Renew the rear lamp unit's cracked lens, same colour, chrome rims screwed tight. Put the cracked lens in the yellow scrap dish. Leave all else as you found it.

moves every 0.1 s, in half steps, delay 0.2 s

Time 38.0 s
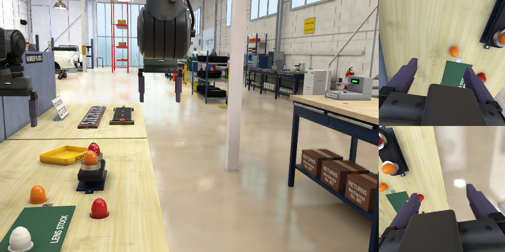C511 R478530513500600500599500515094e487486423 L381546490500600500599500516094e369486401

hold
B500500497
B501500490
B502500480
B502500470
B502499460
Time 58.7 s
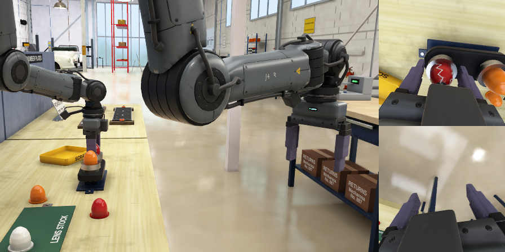C511 R565551430500600500571500430094e498506370 L422581539499600500498500400067e392506460

L501500502500606500500
L500500500499606498500e469484542
L500500500499606498500
L502502499500606500500
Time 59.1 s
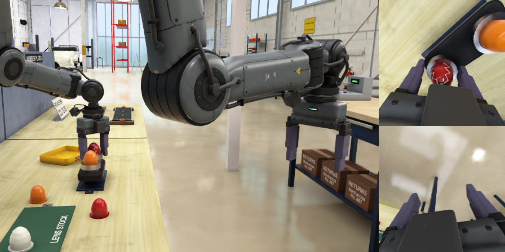C511 R565551430500600500571500430094e498506370 L422581539500600500425500434067e385504468

L500500500500606500500e467474543
L500500500498606501500
L500500500500606500500
L498500501499606498500e474472536
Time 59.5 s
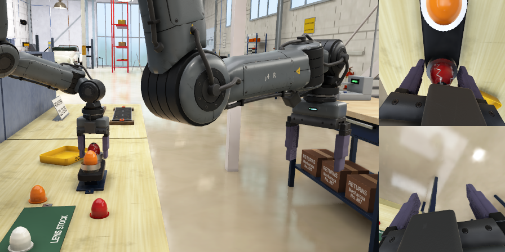C511 R565551430500600500571500430094e498506370 L422581539500600500401500511067e378499478

L500500500499608498500
L503500500500602500477
L500500500500580500500e489480523
L500500500499552498500
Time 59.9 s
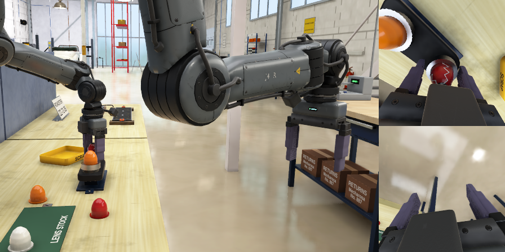C511 R565551430500600500571500430094e498506370 L422581539500600500440500580067e372492487

L502500499499526498500
L500500500500508500500
hold
hold
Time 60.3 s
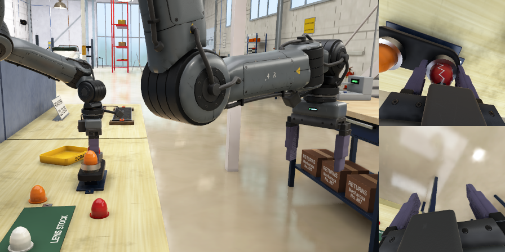C511 R565551430500600500571500430094e498506370 L422581539500600500471500596056e370489490

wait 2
L500500500500480500500
L500500500500458500500
L500500500500430500500
L500498500500404500500e518528467
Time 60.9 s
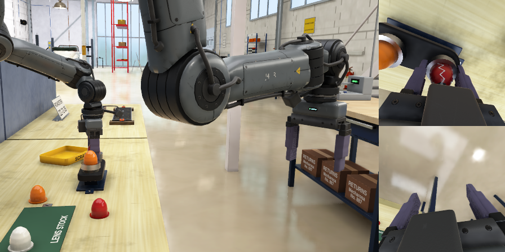C511 R565551430500600500571500430094e498506370 L422581539500600500461500592056e370489490

L500498500500394500500
L500498500500392500500
L500498500500392500500e530530459
L500498500500392500500
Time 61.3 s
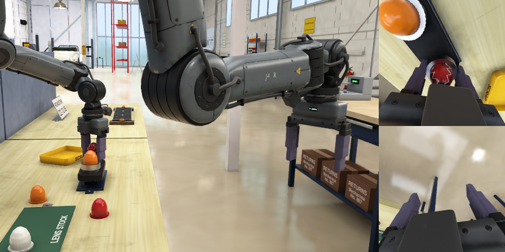C511 R565551430500600500571500430094e498506370 L422581539500600500410500543056e373494484

L501498502500392500500
L501498502500394500500e540528454
L500498500500394500500
L500498500500392500500
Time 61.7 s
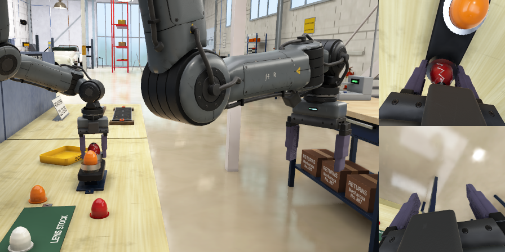C511 R565551430500600500571500430094e498506370 L422581539500600500407500462056e380500475

L500498500500392500500
L500498500500392500500
L500498500500392500500
L500496500500392500500
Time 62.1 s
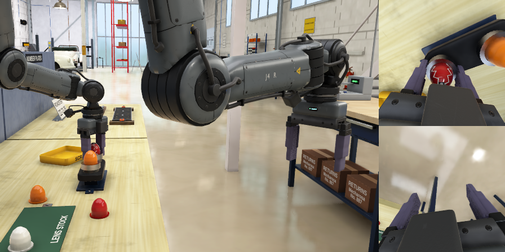C511 R565551430500600500571500430094e498506370 L422581539500600500465500406056e388505465

L500496500500392500500
L500496500500394500500
L500496500500392500500
L500496500500392500500
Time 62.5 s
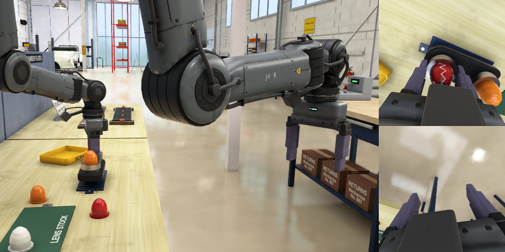C511 R565551430500600500571500430094e498506370 L422581539500600500546500411056e393507458

L500496500500392500500
L500496500500392500500
L500496500500394500500
L500496500500394500500
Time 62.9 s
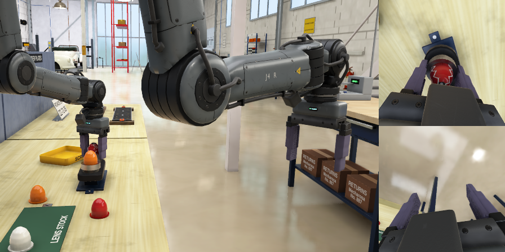C511 R565551430500600500571500430094e498506370 L422581539500600500597500474056e398508454

L500496500500392500500
L500496500500392500500
L500496500500392500500
L500494500500398500500
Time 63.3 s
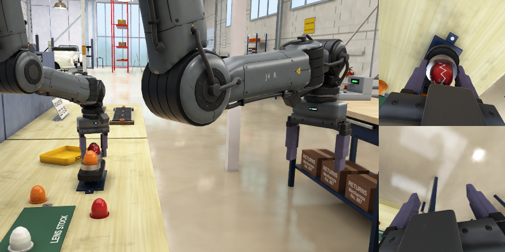C511 R565551430500600500571500430094e498506370 L422581539500600500584500554056e402507453

L500494500500420500500
L501498502500448500500
L501500502501474502500
hold
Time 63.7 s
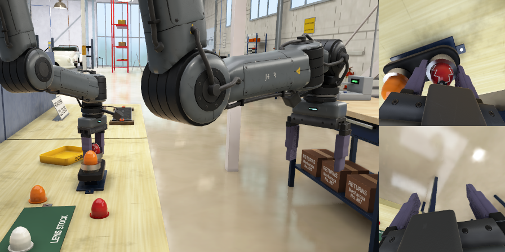C511 R565551430500600500571500430094e498506370 L422580539500600500532500595056e407507455

L498500501500500500500
hold
hold
L503486500
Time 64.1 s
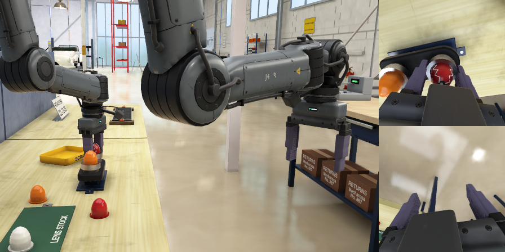C511 R565551430500600500571500430094e498506370 L422580539500600500525500597056e408507455

L500470500
L498448501
L500432500
L510426500500504500500
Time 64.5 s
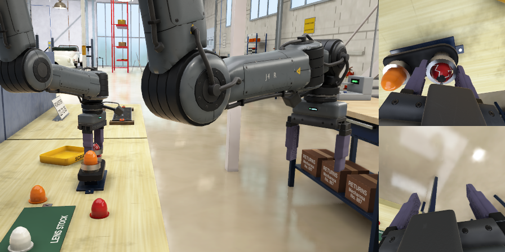C511 R565551430500600500571500430094e498506370 L422576539500600500525500597056e407507455

L522434496498510501500
L548464495498516501500
L571498493499522498500
L586528490499524498500
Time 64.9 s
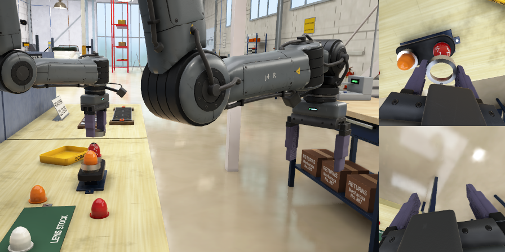C511 R565551430500600500571500430094e498506370 L426561539499600500530500595056e396507458

L585550491500526500500
L571572493502526499500
L554586496502524499500
L534594495502522499500
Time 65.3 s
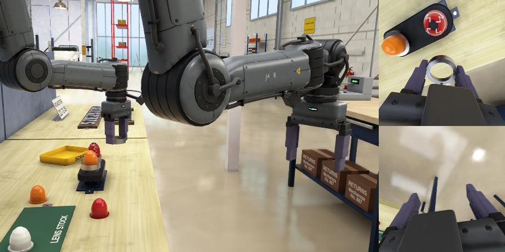C511 R565551430500600500571500430094e498506370 L444569537499600499548501588056e405506460

L519594499502518499500
L506580498500510500500
L502558499
L500538500
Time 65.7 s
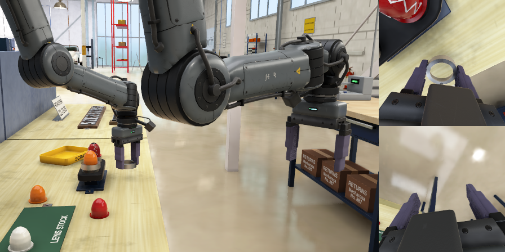C511 R565551430500600500571500430094e498506370 L450589536500600499560501580056e418504460

L500522500502500499500
L500510500
hold
hold
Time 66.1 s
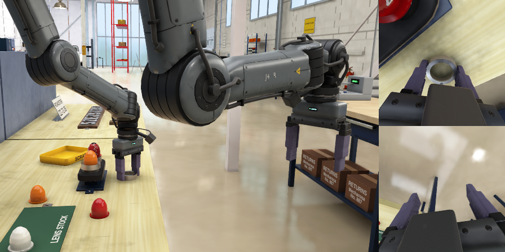C511 R565551430500600500571500430094e498506370 L451597536500600500561500579056e421503462

L498500501500500500514
hold
hold
hold
hold
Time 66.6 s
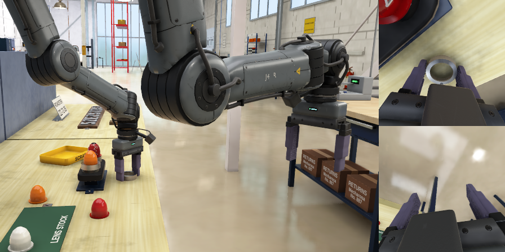C511 R565551430500600500571500430094e498506370 L450597536500600500561500579067e421503462

hold
L500492500
L500478500
L496456501502502503500
L492432503506506508500
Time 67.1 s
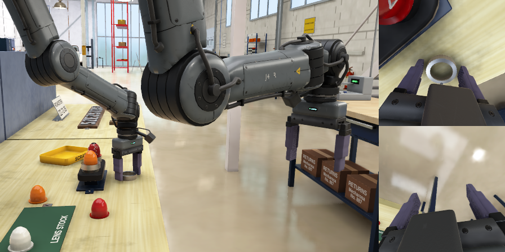C511 R565551430500600500571500430094e498506370 L450596536500600500561500579070e420503462

L484416505509510513500
L470408507513512515500
L454412504516514518492
L438420503517516520500
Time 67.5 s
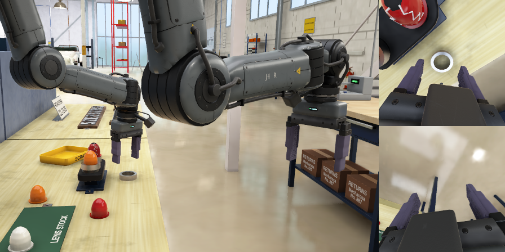C511 R565551430500600500571500430094e498506370 L448579537493600506565500576070e413505459

L426436504516516518500
L417450505516516518500
L423474506517516517500
L439502507519516516500
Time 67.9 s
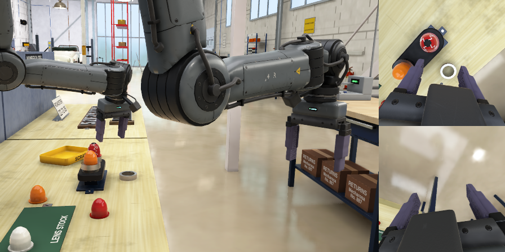C511 R565551430500600500571500430094e498506370 L434563538482596521574500568070e389505464

L462522505514512512500
L484528505507506507500
L497522502505502504500
L500510500
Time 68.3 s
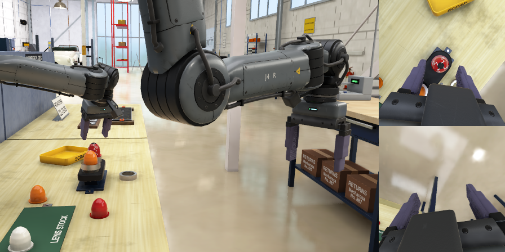C511 R565551430500600500571500430094e498506370 L422564539475591533580500560062e373502465

L498502501
hold
hold
L500510500500500500492
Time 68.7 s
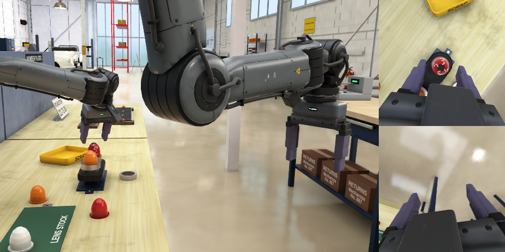C511 R565551430500600500571500430094e498506370 L422566539474590535580500560062e374502464

L500522500
L502536499e515508479
L502542499
L500536500
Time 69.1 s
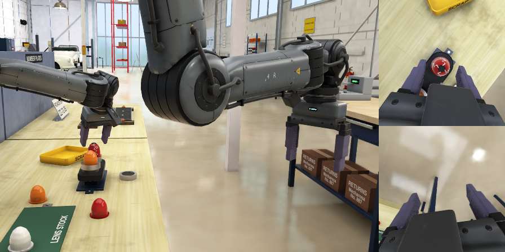C511 R565551430500600500571500430094e498506370 L422570539474590535580500559062e375503463

L500526500
L500512500
hold
hold
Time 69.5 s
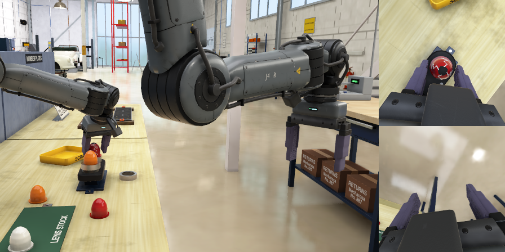C511 R565551430500600500571500430094e498506370 L422577539474590535580500560054e379505459

L500500500499500498483
hold
L500500500500500500500
hold
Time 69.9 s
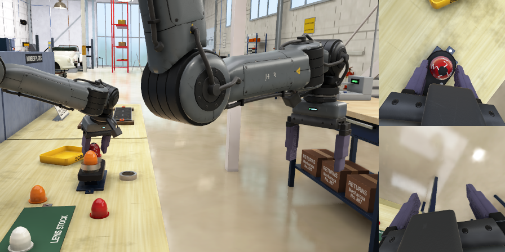C511 R565551430500600500571500430094e498506370 L422577539474590535580500560054e380505459

L500500500
hold
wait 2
L500486500
L500470500
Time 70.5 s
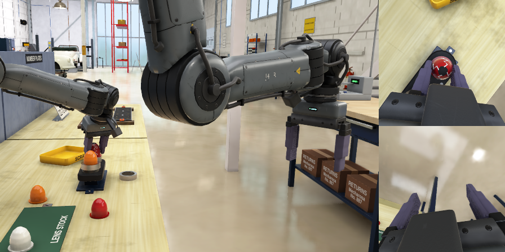C511 R565551430500600500571500430094e498506370 L422577539474590535580500560040e380505459

L498454504
L495448506500502500500
L479460525500510500500
L462478547500516500500
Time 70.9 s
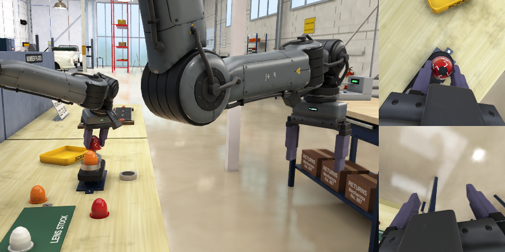C511 R565551430500600500571500430094e498506370 L422569540474590535580500559040e376504461

L448498565500520500500
L441510575500522500500
L436520576501522502500
L436522578501522502500
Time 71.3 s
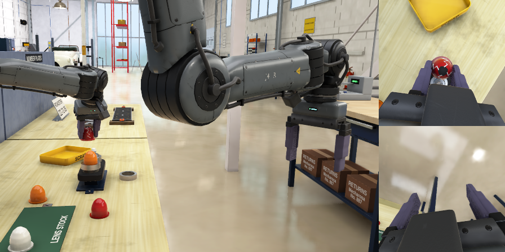C511 R565551430500600500571500430094e498506370 L413566551479590538587500548040e376504458

L437522577500522500500
L439524576502522499500
L439526576502524499500
L439528576500524500500
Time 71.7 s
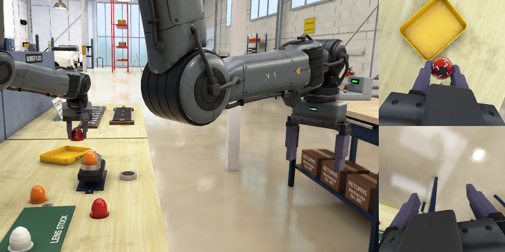C511 R565551430500600500571500430094e498506370 L399571568485590541594500533040e383506459

L446532569500522500500
L457538556500520500500
L472538533500514500500
L488528514
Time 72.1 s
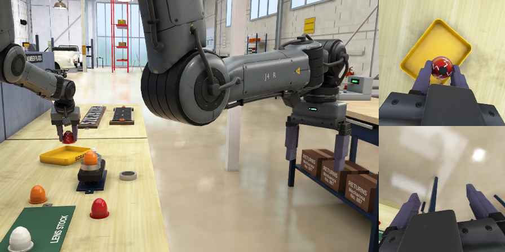C511 R565551430500600500571500430094e498506370 L386578584493590543599500516040e385502472

L498516504500502500500
hold
L498500501
hold
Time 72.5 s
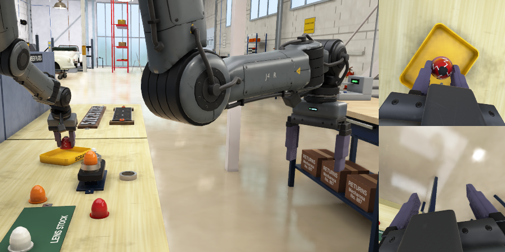C511 R565551430500600500571500430094e498506370 L384583587495590543599500511040e384499480

hold
hold
L500512500
L500526500
L500536500
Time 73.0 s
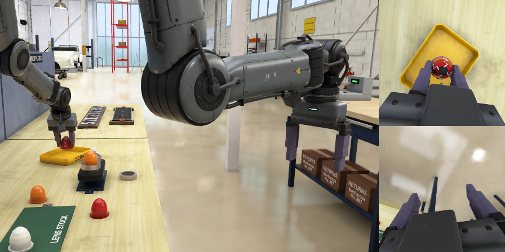C511 R565551430500600500571500430094e498506370 L383583587495590543599500511040e384499480

L501540502
L502532499
L500520500500500500513
L499510498
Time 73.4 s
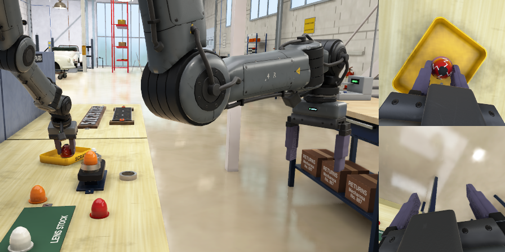C511 R565551430500600500571500430094e498506370 L384592587495590543599500511040e386497485

hold
hold
hold
hold
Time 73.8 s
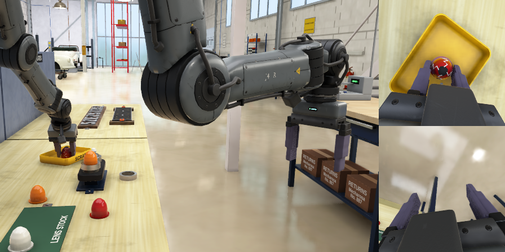C511 R565551430500600500571500430094e498506370 L383593587495590543599500511050e386495487

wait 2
L500484500
L500464500
L500440500
L502418496
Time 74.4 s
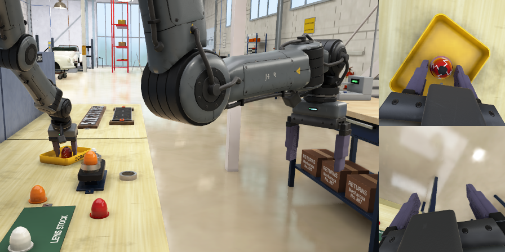C511 R565551430500600500571500430094e498506370 L384592587495590543599500511053e386496486

L510412480497500500500
L520416459493500497513
L533436437492500499500
L540458419490500500500
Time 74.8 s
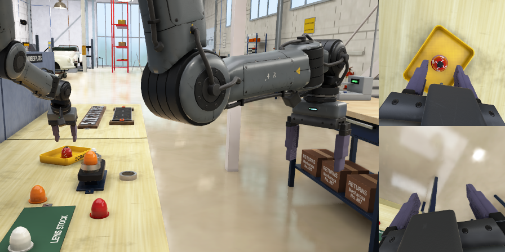C511 R565551430500600500571500430094e498506370 L385575585495590542599500511053e383501475

L545482408490500500500
L548494406492500499500
L550500405490500497500
L548502406489500498500
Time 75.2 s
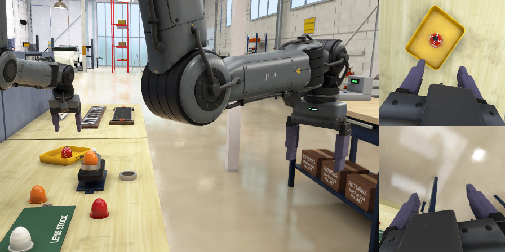C511 R565551430500600500571500430094e498506370 L393565568496593536599500511066e385506459

L548502409490500500500
L548502406492500499500
L548502406492500499500
L548502406490500500500
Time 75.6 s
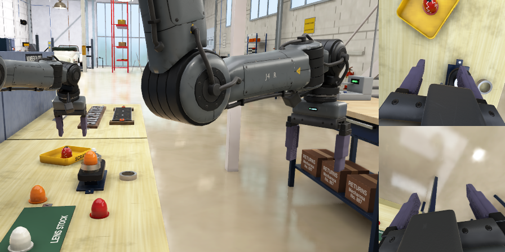C511 R565551430500600500571500430094e498506370 L404565547496595530599500511066e385507443

L546500407490500500500
L546500407490500497500
L548502406490500497500
L548502406490500500500
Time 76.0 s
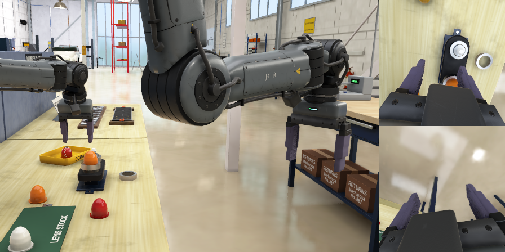C511 R565551430500600500571500430094e498506370 L414565526497597523599501512066e379505431

L546500407490502500500
L546500407492502499500
L548500406492500499500
L546500407489500498500
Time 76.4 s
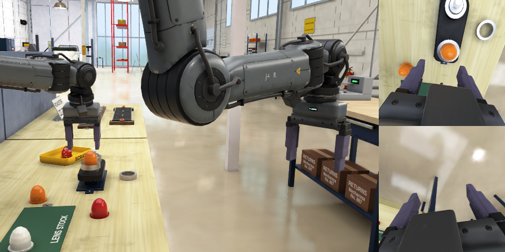C511 R565551430500600500571500430094e498506370 L425565505498599516599500511066e370502426

L548504409489500498500
L548510409492500499500
L544526414492500499500
L540546422490500497500
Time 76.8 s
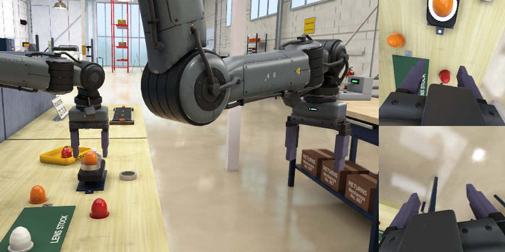C511 R565551430500600500571500430094e498506370 L435565484499600509599500511066e362499429

L533564439490500497500
L520570463492500499500e533510474
L510558483494500499500e526508481
L502538496497500500500
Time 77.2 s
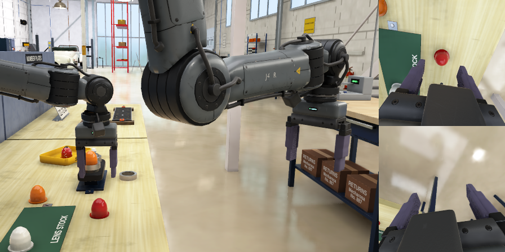C511 R565551430500600500571500430094e498506370 L444575467500600503599500511066e363500430

L500518500
L500504500
hold
hold
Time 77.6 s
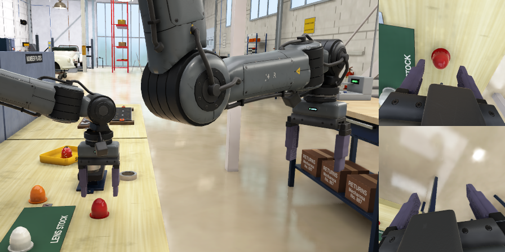C511 R565551430500600500571500430094e498506370 L445584465500600500599500511066e367501428

L500512500500500500490
L499526498
L497538500
L496546501
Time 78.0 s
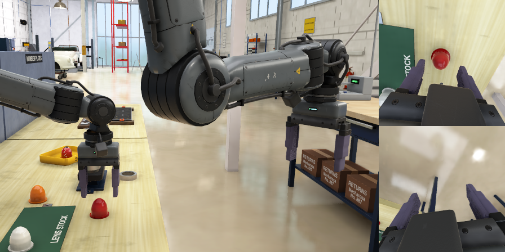C511 R565551430500600500571500430094e498506370 L445585465500600500599500511066e368501428

L497540500
L499528498
L500514500
hold
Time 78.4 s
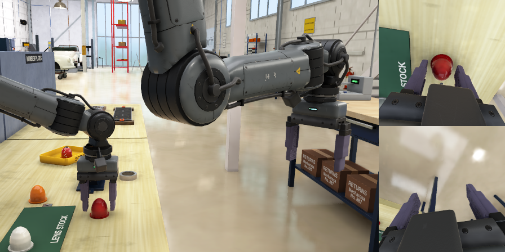C511 R565551430500600500571500430094e498506370 L444594465500600500599500511056e370502427

hold
L500498500500500500481
hold
hold
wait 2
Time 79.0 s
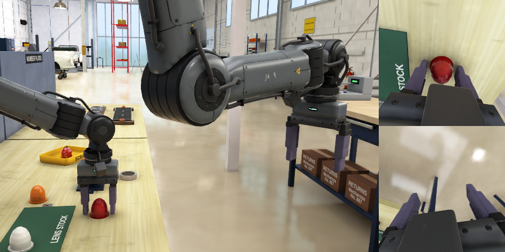C511 R565551430500600500571500430094e498506370 L444596465500600500599500511056e371503427

hold
hold
hold
L500484500
L500462503
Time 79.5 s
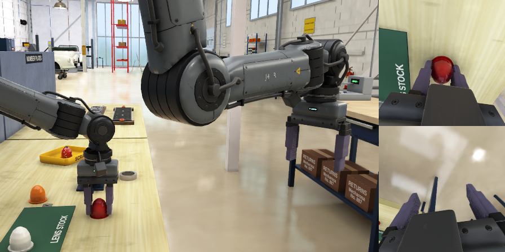C511 R565551430500600500571500430094e498506370 L444596465500600500599500511040e371503427

L496436508500494500500
L494414519500488500500
L488410538500484500500
L483418559500482500500
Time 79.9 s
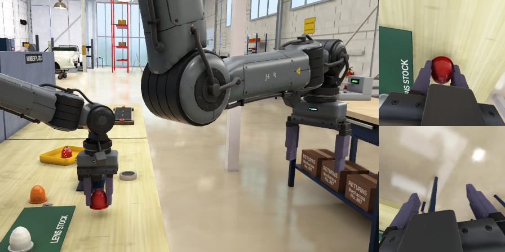C511 R565551430500600500571500430094e498506370 L444587466500600500599500513040e368502426

L477436578498480501500
L474456593498480501500
L471470600500480500500
L469478601501480502500
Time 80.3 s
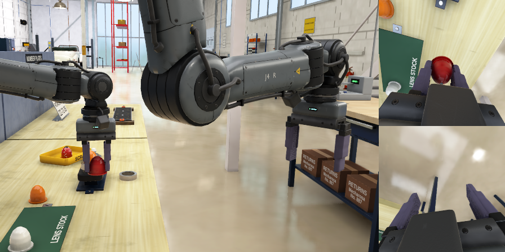C511 R565551430500600500571500430094e498506370 L440570478500600500596500526040e370501423

L471482603501480502500
L471484603501482502500
L469484604500482500500
L469484604500480500500
